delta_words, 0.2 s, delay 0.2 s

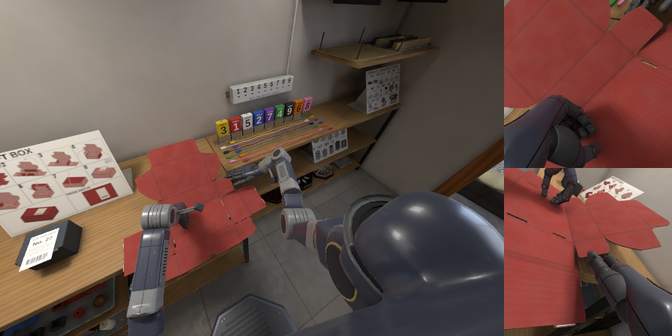R -32 667 522, -23 97 0, -97 -23 2, 29, tips 55 104 74, 26 143 97, 4 153 102, -17 145 98, -39 121 88. L -264 636 308, 4 99 -11, 32 -12 -94, 14, tips 15 -32 124, 21 -60 125, 4 -61 125, -12 -63 121, -27 -64 109. Base. Head -28 46. Camera 1475, 0 72 69, 100 0 0

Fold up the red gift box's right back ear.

R right 3 up 26 near 65 ccw 6 close 1i500499502m500500500l499502497 L right 1 down 9 near 2 tipnear 1 open 12t500500500i501483503m500493503r500500500l500500500 B500500500
